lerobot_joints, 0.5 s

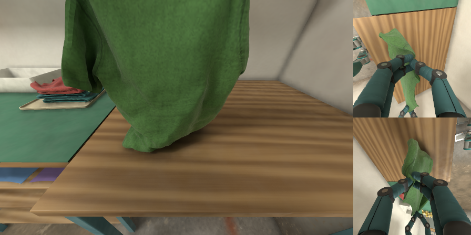R joints 104 59 -60 122 93 -87 -79, 402 -65 338, 36 18 -92, -92 24 -31, 0, tips 0 -6 147, 12 7 147, -12 7 148. L joints 105 68 -66 117 -85 86 62, 444 135 339, 36 -11 -93, 91 -19 37, 0, tips 0 3 144, 12 -5 146, -12 -3 146. Torso joints 485. Base. Head 0 36. Camera 196 0 257, 81 0 -58, 0 -100 0
{"right_j1.pos": 103.8, "right_j2.pos": 58.7, "right_j3.pos": -60.2, "right_j4.pos": 122.0, "right_j5.pos": 93.4, "right_j6.pos": -87.5, "right_j7.pos": -79.4, "right_grip.pos": 0, "right_thumb_x.pos": 0.0, "right_thumb_y.pos": -6.1, "right_thumb_z.pos": 146.5, "right_index_x.pos": 11.5, "right_index_y.pos": 6.7, "right_index_z.pos": 146.8, "right_middle_x.pos": -11.5, "right_middle_y.pos": 6.8, "right_middle_z.pos": 148.2, "left_j1.pos": 104.5, "left_j2.pos": 67.8, "left_j3.pos": -66.0, "left_j4.pos": 116.8, "left_j5.pos": -84.8, "left_j6.pos": 85.5, "left_j7.pos": 62.2, "left_grip.pos": 0, "left_thumb_x.pos": 0.0, "left_thumb_y.pos": 3.2, "left_thumb_z.pos": 144.4, "left_index_x.pos": 11.5, "left_index_y.pos": -5.4, "left_index_z.pos": 146.4, "left_middle_x.pos": -11.5, "left_middle_y.pos": -2.5, "left_middle_z.pos": 145.6, "t1.pos": 484.7, "forward.pos": 0.0, "left.pos": 0.0, "turn_left.pos": 0.0, "pan.pos": -0.1, "tilt.pos": 35.6}

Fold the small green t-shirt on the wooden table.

{"right_j1.pos": 110.0, "right_j2.pos": 57.0, "right_j3.pos": -57.9, "right_j4.pos": 120.8, "right_j5.pos": 94.0, "right_j6.pos": -87.0, "right_j7.pos": -67.1, "right_grip.pos": 0, "right_thumb_x.pos": 0.0, "right_thumb_y.pos": 23.6, "right_thumb_z.pos": 127.5, "right_index_x.pos": 11.5, "right_index_y.pos": -14.9, "right_index_z.pos": 135.1, "right_middle_x.pos": -11.5, "right_middle_y.pos": -19.0, "right_middle_z.pos": 134.4, "left_j1.pos": 106.7, "left_j2.pos": 71.9, "left_j3.pos": -62.7, "left_j4.pos": 114.0, "left_j5.pos": -85.6, "left_j6.pos": 86.2, "left_j7.pos": 48.5, "left_grip.pos": 0, "left_thumb_x.pos": 0.0, "left_thumb_y.pos": -21.4, "left_thumb_z.pos": 128.1, "left_index_x.pos": 11.5, "left_index_y.pos": 15.1, "left_index_z.pos": 135.4, "left_middle_x.pos": -11.5, "left_middle_y.pos": 15.0, "left_middle_z.pos": 135.5, "t1.pos": 485.1, "forward.pos": -0.1, "left.pos": 0.1, "turn_left.pos": 0.0, "pan.pos": -0.1, "tilt.pos": 35.5}
